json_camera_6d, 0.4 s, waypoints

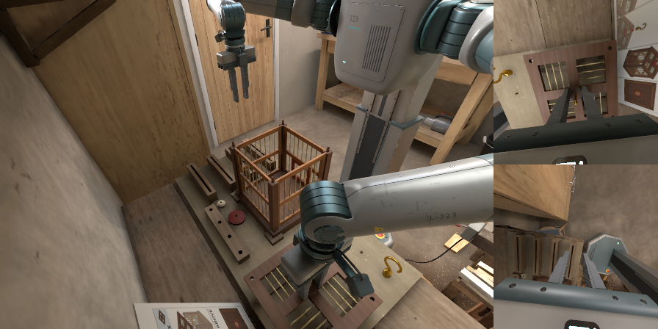R -22 -258 880, 9 76 65, 83 -42 37, 32. L 135 261 498, 9 75 65, -84 41 -36, 31. Base. Camera 623, -9 -75 -65
{"right": {"position": [-0.022, -0.258, 0.880], "rotation": [-0.547, -0.506, 0.667, 0.832, -0.416, 0.367], "gripper": 0.032}, "left": {"position": [0.135, 0.261, 0.498], "rotation": [0.540, 0.516, -0.665, -0.837, 0.412, -0.361], "gripper": 0.031}, "base": [0.000, 0.000, 0.000]}

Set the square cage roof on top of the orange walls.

{"right": {"position": [-0.021, -0.258, 0.880], "rotation": [-0.547, -0.506, 0.667, 0.832, -0.416, 0.367], "gripper": 0.032}, "left": {"position": [0.139, 0.116, 0.434], "rotation": [0.558, 0.539, -0.632, -0.828, 0.415, -0.377], "gripper": 0.000}, "base": [0.000, 0.000, 0.000]}
